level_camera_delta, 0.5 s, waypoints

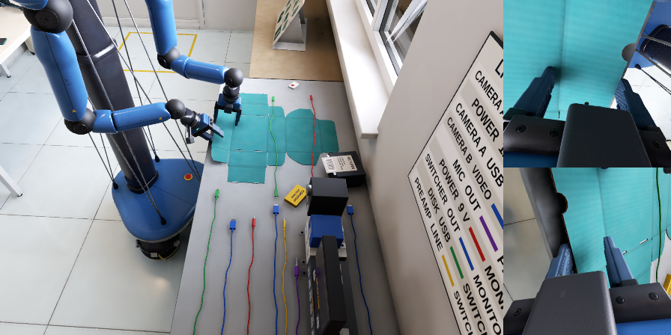R -140 948 999, 61 77 17, 79 -62 -4, 44. L -105 957 1110, -18 98 1, -98 -19 5, 84. Base. Camera 1720, 1 75 66, 100 -1 0

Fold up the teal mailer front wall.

R514484499500500500491 L496507501500500504510 B500500500
